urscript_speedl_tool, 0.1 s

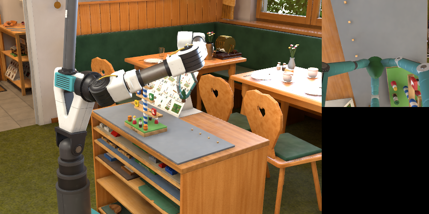R 115 633 2042, 0 100 0, -100 0 7, 23, tips 0 -19 198, 16 9 199, -15 8 198. Base. Camera 1628, 0 32 95, 100 0 0

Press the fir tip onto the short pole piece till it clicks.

speedl(in_tool([-0.099, 0.168, -0.183, 0.01, 0.01, -0.63]), a=5)
rq_move(243)
set_thumb([0.000, 0.000, 0.000])
set_index([0.000, 0.000, 0.000])
set_middle([0.000, 0.000, 0.000])
set_base([0.000, 0.000, 0.00])
